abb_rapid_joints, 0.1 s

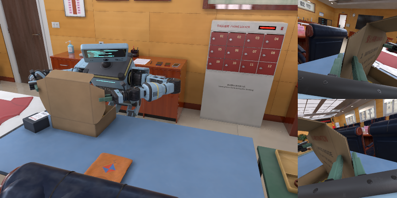R joints 107 70 -60 111 125 -17 -36, 609 -228 1035, 65 76 0, 76 -65 0, 24. L joints 139 70 -100 114 5 5 90, 607 204 1033, 65 -76 1, -76 -65 -1, 23. Torso joints 261. Base. Camera 1577 818 1536, -87 -28 -41, -32 95 1
T_ROB_R: MoveAbsJ [107.1,69.7,-60.5,111.4,124.9,-16.6,-35.6], vmax, fine, tool0;
T_ROB_R: g_MoveTo 23.7;
T_ROB_L: MoveAbsJ [139.3,69.6,-99.8,114.0,5.0,5.2,89.6], vmax, fine, tool0;
T_ROB_L: g_MoveTo 23.5;
Set_torso [260.5];
Set_base [0.0,0.0,0.0];

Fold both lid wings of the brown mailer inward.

T_ROB_R: MoveAbsJ [120.1,72.3,-76.4,115.9,106.8,-8.4,-14.7], vmax, fine, tool0;
T_ROB_R: g_MoveTo 23.0;
T_ROB_L: MoveAbsJ [139.5,70.1,-99.7,117.8,5.1,-1.2,89.6], vmax, fine, tool0;
T_ROB_L: g_MoveTo 22.7;
Set_base [-0.1,0.0,0.0];
